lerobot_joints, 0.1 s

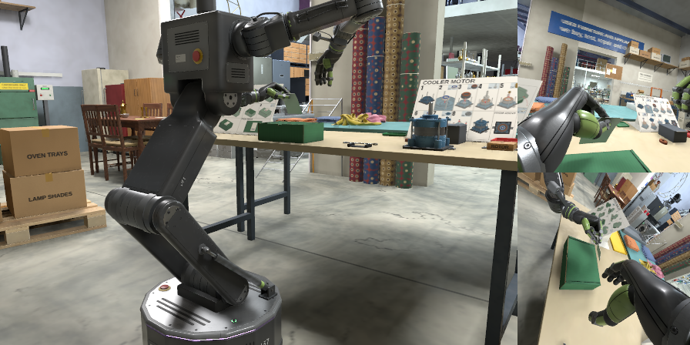R joints 120 57 -118 106 119 -44 -24, 484 -178 1029, 7 7 -100, 49 87 9, 72, tips 15 4 124, 21 91 125, 4 91 125, -12 90 121, -28 92 108. L joints 70 47 -100 112 129 44 -15, 538 40 982, 50 -79 -36, -75 -18 -64, 0, tips 16 -41 124, 17 -53 125, 6 -44 65, -10 -42 58, -22 -41 52. Torso joints 396. Base. Camera -943 -1033 968, 75 63 -18, 64 -77 -1
{"right_j1.pos": 120.3, "right_j2.pos": 57.1, "right_j3.pos": -117.9, "right_j4.pos": 105.6, "right_j5.pos": 119.3, "right_j6.pos": -43.8, "right_j7.pos": -23.9, "right_grip.pos": 75, "right_thumb_x.pos": 15.0, "right_thumb_y.pos": 3.8, "right_thumb_z.pos": 124.2, "right_index_x.pos": 20.9, "right_index_y.pos": 91.0, "right_index_z.pos": 125.4, "right_middle_x.pos": 4.0, "right_middle_y.pos": 90.5, "right_middle_z.pos": 125.3, "right_ring_x.pos": -12.5, "right_ring_y.pos": 90.4, "right_ring_z.pos": 121.5, "right_little_x.pos": -27.5, "right_little_y.pos": 92.0, "right_little_z.pos": 108.2, "left_j1.pos": 69.5, "left_j2.pos": 47.0, "left_j3.pos": -100.1, "left_j4.pos": 112.1, "left_j5.pos": 128.9, "left_j6.pos": 44.2, "left_j7.pos": -14.7, "left_grip.pos": 0, "left_thumb_x.pos": 15.5, "left_thumb_y.pos": -41.5, "left_thumb_z.pos": 123.8, "left_index_x.pos": 16.7, "left_index_y.pos": -53.2, "left_index_z.pos": 124.9, "left_middle_x.pos": 6.4, "left_middle_y.pos": -44.1, "left_middle_z.pos": 65.2, "left_ring_x.pos": -9.8, "left_ring_y.pos": -42.3, "left_ring_z.pos": 57.5, "left_little_x.pos": -21.5, "left_little_y.pos": -40.9, "left_little_z.pos": 52.1, "t1.pos": 396.3, "forward.pos": 0.0, "left.pos": 0.0, "turn_left.pos": 0.0}

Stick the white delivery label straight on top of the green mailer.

{"right_j1.pos": 115.8, "right_j2.pos": 46.3, "right_j3.pos": -118.5, "right_j4.pos": 97.3, "right_j5.pos": 120.8, "right_j6.pos": -44.7, "right_j7.pos": -27.2, "right_grip.pos": 71, "right_thumb_x.pos": 15.0, "right_thumb_y.pos": 4.8, "right_thumb_z.pos": 124.2, "right_index_x.pos": 20.9, "right_index_y.pos": 89.0, "right_index_z.pos": 125.4, "right_middle_x.pos": 3.9, "right_middle_y.pos": 89.6, "right_middle_z.pos": 124.5, "right_ring_x.pos": -12.5, "right_ring_y.pos": 90.3, "right_ring_z.pos": 121.5, "right_little_x.pos": -27.5, "right_little_y.pos": 91.8, "right_little_z.pos": 108.6, "left_j1.pos": 66.0, "left_j2.pos": 45.3, "left_j3.pos": -99.8, "left_j4.pos": 109.5, "left_j5.pos": 123.1, "left_j6.pos": 44.4, "left_j7.pos": -9.7, "left_grip.pos": 0, "left_thumb_x.pos": 16.4, "left_thumb_y.pos": -45.4, "left_thumb_z.pos": 122.4, "left_index_x.pos": 17.2, "left_index_y.pos": -49.2, "left_index_z.pos": 123.6, "left_middle_x.pos": 6.4, "left_middle_y.pos": -44.1, "left_middle_z.pos": 65.3, "left_ring_x.pos": -9.9, "left_ring_y.pos": -42.9, "left_ring_z.pos": 57.4, "left_little_x.pos": -21.1, "left_little_y.pos": -40.9, "left_little_z.pos": 52.2, "t1.pos": 396.4, "forward.pos": -0.1, "left.pos": -0.1, "turn_left.pos": 0.0}
